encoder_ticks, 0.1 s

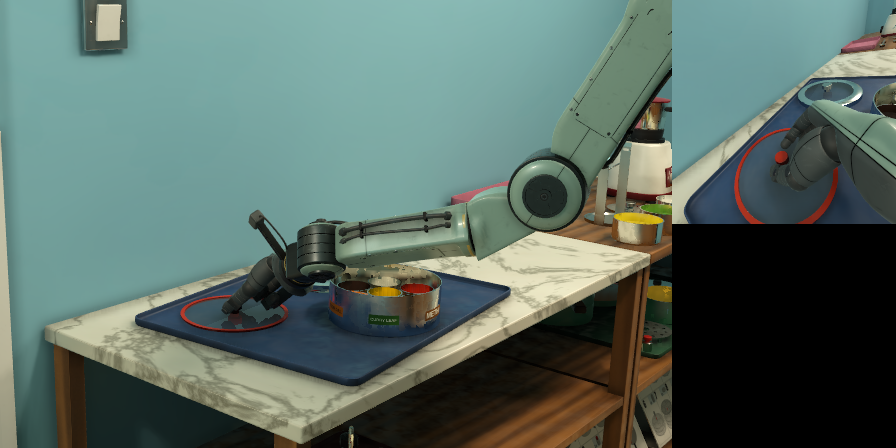R joints -26 20 55 -59 -44 139, 747 194 29, 66 34 -67, 46 -89 0, 17, tips 20 31 148, 20 82 149, 8 52 89, -13 49 80. Torso joints 762. Base. Camera -486 1218 566, 68 -69 -24, -71 -71 3
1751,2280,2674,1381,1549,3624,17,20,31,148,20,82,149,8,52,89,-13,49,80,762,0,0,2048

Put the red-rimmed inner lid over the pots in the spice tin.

1751,2285,2661,1374,1553,3634,14,19,35,149,20,78,150,8,52,90,-13,49,80,762,0,0,2048
